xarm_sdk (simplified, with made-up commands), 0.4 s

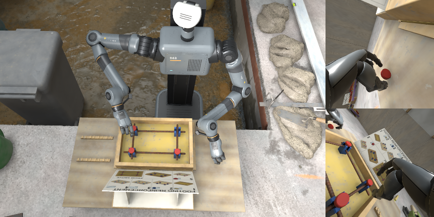R 467 -304 355, 37 1 -93, 80 50 32, 28, tips 17 15 123, 26 77 125, 6 44 75, -13 40 66. L 546 220 208, 11 51 -85, -99 3 -11, 29, tips 17 -15 123, 26 -78 125, 6 -44 75, -13 -40 67. Base. Camera 948 -73 1609, -45 -3 -89, -4 100 -1
right.set_servo_cartesian([467.2, -303.9, 354.8, 160.8, 10.4, 118.4])
right.set_gripper_position(251)
right.move_thumb(16.9, 15.3, 123.3)
right.move_index(26.2, 76.6, 124.8)
right.move_middle(5.6, 43.7, 74.8)
right.move_ring(-13.1, 40.2, 66.5)
left.set_servo_cartesian([546.0, 220.4, 208.3, -172.6, 31.0, -88.1])
left.set_gripper_position(260)
left.move_thumb(16.5, -15.0, 123.3)
left.move_index(26.4, -77.8, 124.5)
left.move_middle(5.6, -43.8, 74.8)
left.move_ring(-13.1, -40.4, 66.9)
base.move(0.0, 0.0, 0.0)

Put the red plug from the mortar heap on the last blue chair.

right.set_servo_cartesian([467.1, -303.8, 354.9, 160.8, 10.4, 118.4])
right.set_gripper_position(250)
right.move_thumb(16.9, 15.8, 123.4)
right.move_index(25.8, 76.4, 124.8)
right.move_middle(5.6, 43.7, 74.0)
right.move_ring(-13.2, 40.2, 66.3)
left.set_servo_cartesian([546.0, 220.3, 194.0, -172.5, 30.9, -88.2])
left.set_gripper_position(13)
left.move_thumb(16.5, -22.5, 123.4)
left.move_index(25.8, -70.5, 124.6)
left.move_ring(-13.1, -40.4, 67.2)
